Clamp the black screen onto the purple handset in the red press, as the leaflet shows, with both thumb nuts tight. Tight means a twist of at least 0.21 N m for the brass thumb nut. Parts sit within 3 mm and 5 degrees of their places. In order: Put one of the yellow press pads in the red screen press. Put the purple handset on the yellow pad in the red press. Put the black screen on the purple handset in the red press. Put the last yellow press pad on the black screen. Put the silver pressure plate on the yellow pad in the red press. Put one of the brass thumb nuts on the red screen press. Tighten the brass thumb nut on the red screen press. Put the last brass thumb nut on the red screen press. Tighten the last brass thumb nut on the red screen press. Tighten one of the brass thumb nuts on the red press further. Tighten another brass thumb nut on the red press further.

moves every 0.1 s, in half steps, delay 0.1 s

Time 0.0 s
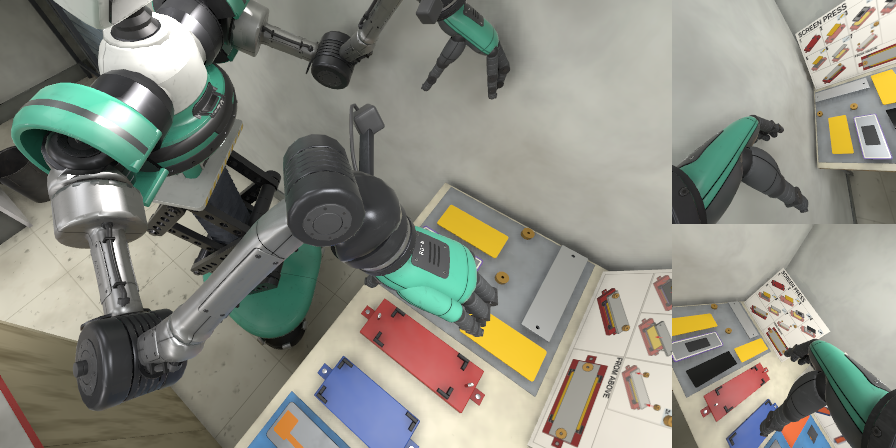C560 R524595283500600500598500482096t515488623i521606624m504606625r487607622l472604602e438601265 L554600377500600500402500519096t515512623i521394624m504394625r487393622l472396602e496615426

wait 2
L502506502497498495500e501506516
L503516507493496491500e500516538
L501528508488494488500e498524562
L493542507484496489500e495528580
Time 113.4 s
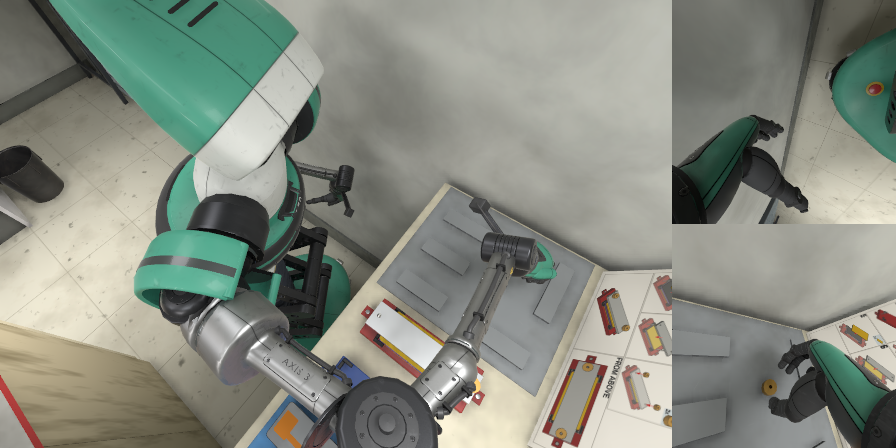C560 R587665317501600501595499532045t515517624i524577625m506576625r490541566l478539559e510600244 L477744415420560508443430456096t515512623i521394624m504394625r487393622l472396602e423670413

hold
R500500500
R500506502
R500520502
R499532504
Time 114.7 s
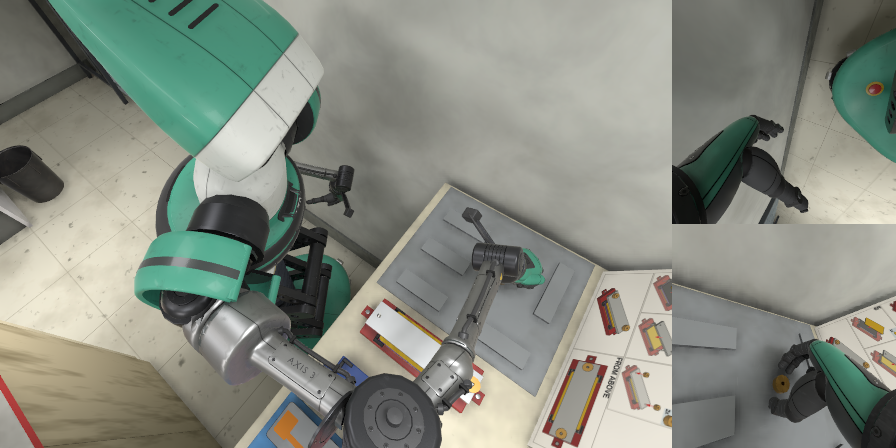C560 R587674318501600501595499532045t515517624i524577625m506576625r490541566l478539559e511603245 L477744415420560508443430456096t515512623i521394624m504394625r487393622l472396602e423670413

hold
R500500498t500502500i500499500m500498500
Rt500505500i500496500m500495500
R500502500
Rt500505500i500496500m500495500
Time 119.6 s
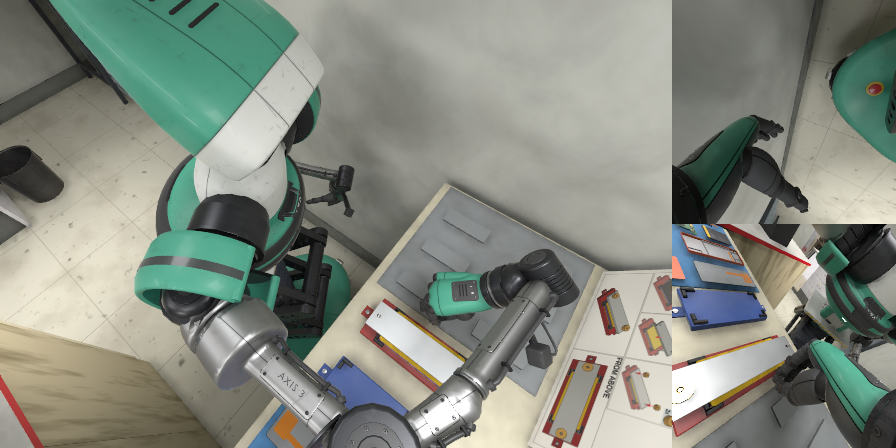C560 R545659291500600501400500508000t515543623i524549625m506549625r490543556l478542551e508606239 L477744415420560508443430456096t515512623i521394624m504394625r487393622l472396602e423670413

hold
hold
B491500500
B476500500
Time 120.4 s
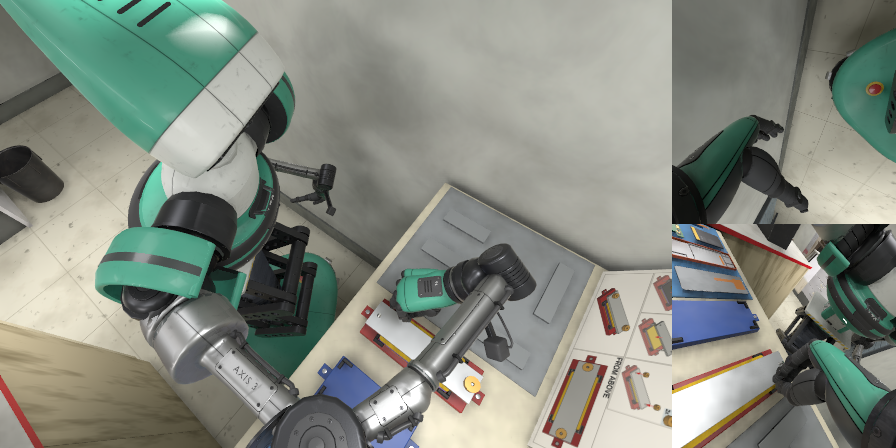C560 R525659293500600500400500508000t515543623i524549625m506549625r490543556l478542551e489606242 L457744417420560508443430456096t515512623i521394624m504394625r487393622l472396602e404670416

B468500500
B485500500
hold
hold
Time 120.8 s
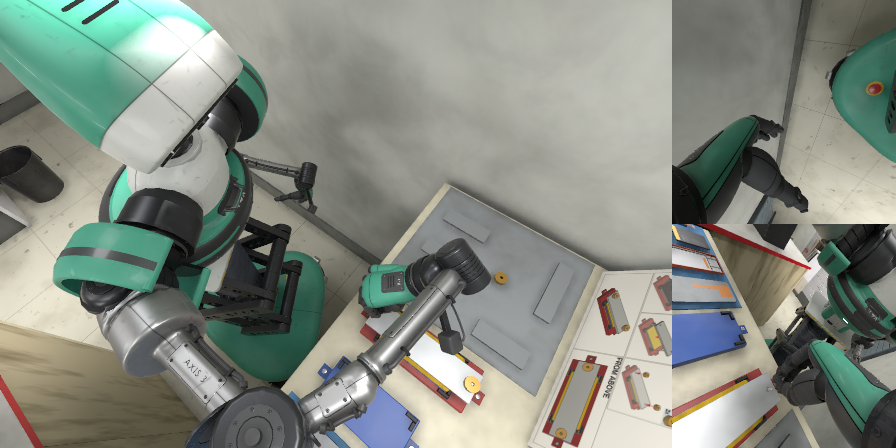C560 R517659294500600500400500508000t515543623i524549625m506549625r490543556l478542551e480606243 L449744418420560508443430456096t515512623i521394624m504394625r487393622l472396602e395670417

hold
hold
hold
hold
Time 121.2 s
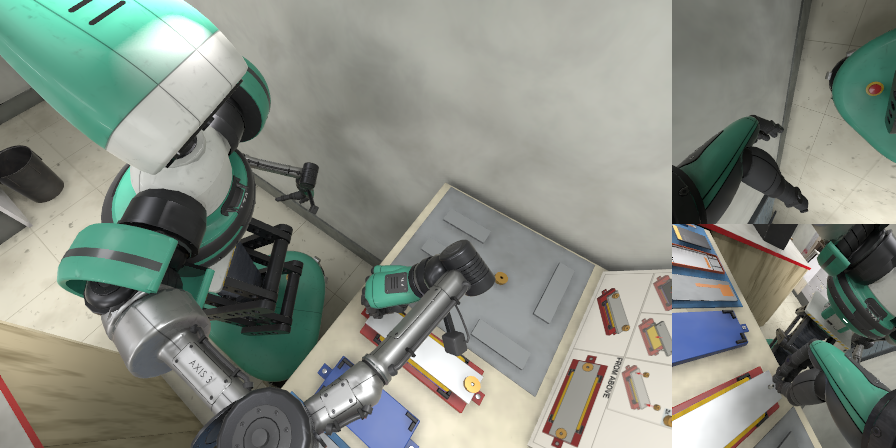C560 R517659294500600500400500508000t515543623i524549625m506549625r490543556l478542551e480606243 L449744418420560508443430456096t515512623i521394624m504394625r487393622l472396602e395670417

hold
R502500500500540500500i498493497
R498500500500580500500t501505498i500501500m501502499r500499502l500499501
R498498498500600500500t500487501i500515502m501513501r500498505l501498505e448502447
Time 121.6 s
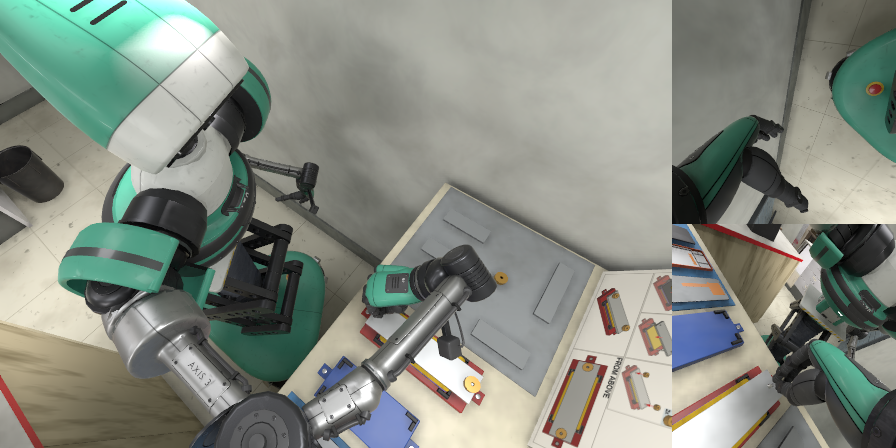C560 R518659294500600500406500534000t515543623i524550625m506550624r490543556l478542551e477607239 L450744419420560508443430456096t515512623i521394624m504394625r487393622l472396602e395670417

R498498498500602500500t500477501i501525501m500522501r500496507
R500498500500602500500t500474501i500520500r500498507l500499503
R498500500502602498500i499514499m500516500l500500502e422502442
R500500500502604498500r500501503
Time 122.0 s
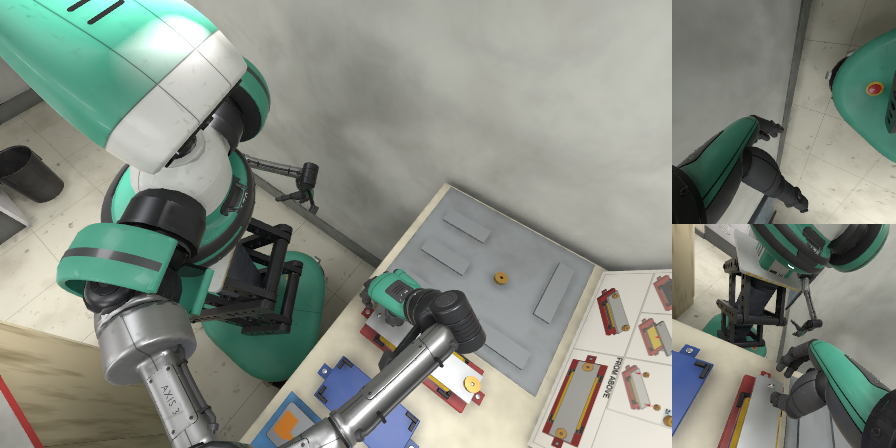C560 R518660294500600499451501587039t515519624i524573626m506572625r490540564l478540556e465607229 L450744418420560508443430456096t515512623i521394624m504394625r487393622l472396602e395670417

R498498500502604498500r500500502l500500502
R498498500500602498500
R502498502502596498500l500500502e426496469
R515498507502568498500
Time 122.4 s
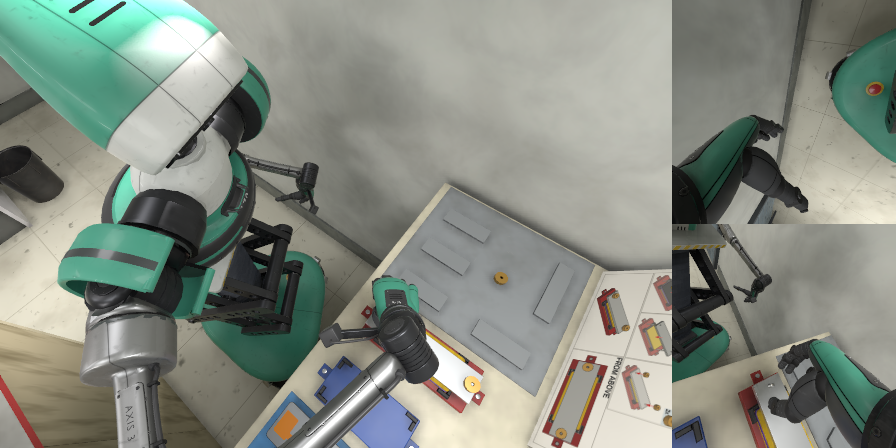C560 R518660294500600499520501598045t515516624i523576625m506577625r490540566l478540558e449607220 L450744418420560508443430456096t515512623i521394624m504394625r487393622l472396602e395670417

R533498512502538498500
R556502519500526500500l501499501
R573502524500530500500
R585502526500536498500
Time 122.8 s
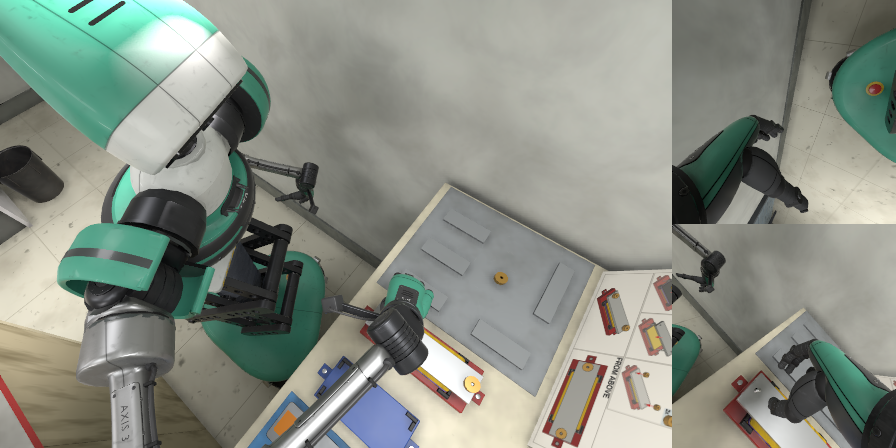C560 R528660298500600500544500590045t515516624i523576625m506577625r490540566l479539560e454605223 L450744418420560508443430456096t515512623i521394624m504394625r487393622l472396602e395670417

R588500529500538498500e559478534
R590500529500540498500
R590500529500540498500
R590502529500540498500
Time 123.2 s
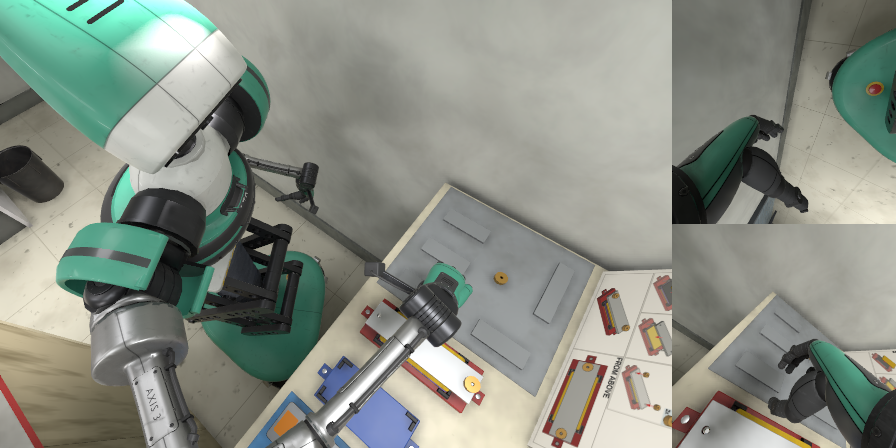C560 R546660304500600501567500574045t515516624i523576625m506577625r490540566l479539560e467602231 L450744418420560508443430456096t515512623i521394624m504394625r487393622l472396602e395670417

R592502530500540498500e561480557
R592500530501540496500e560480563
R590500529499540496500e560484569
R590504529498540498500e557490574
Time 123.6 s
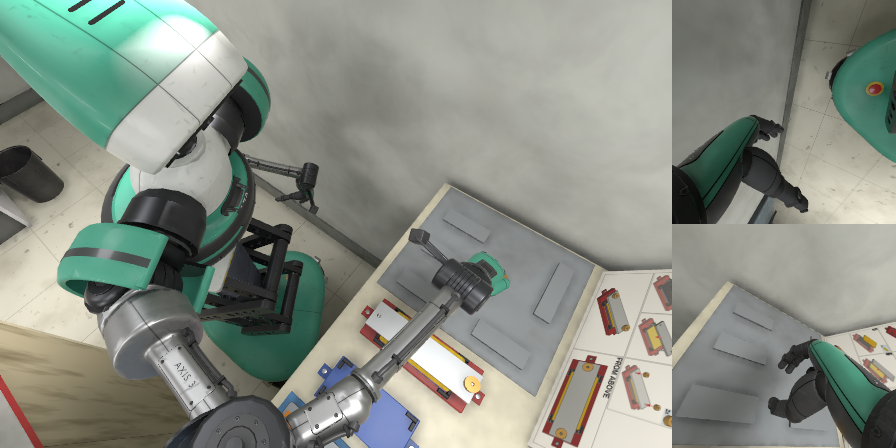C560 R565660310500600501585499553045t515516624i523576625m506577625r490540566l479539560e479598243 L450744418420560508443430456096t515512623i521394624m504394625r487393622l472396602e395670417

R590508529498538498500e556498580
R585512528500536498500e551506582
R577518525500532498500e542512578
R560516520498522498500
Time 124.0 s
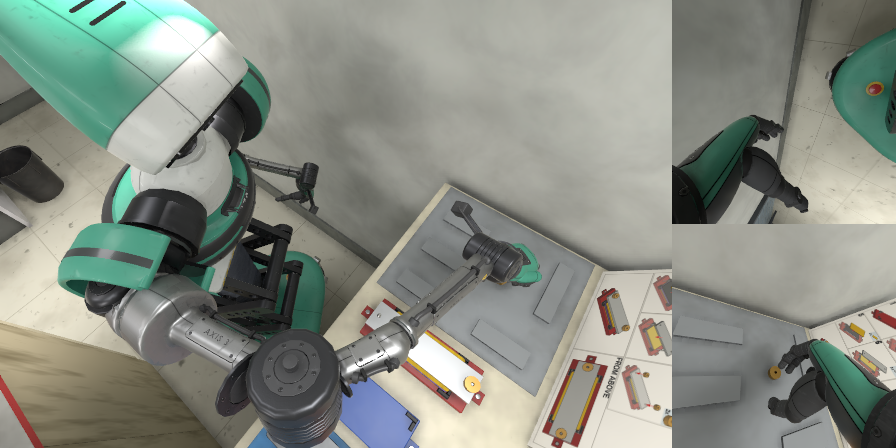C560 R582663316500600501595499530045t515516624i523576625m506577625r490540566l479539560e490599260 L450744418420560508443430456096t515512623i521394624m504394625r487393622l472396602e395670417

R542516513498512498500
R523510506
R508504501
hold
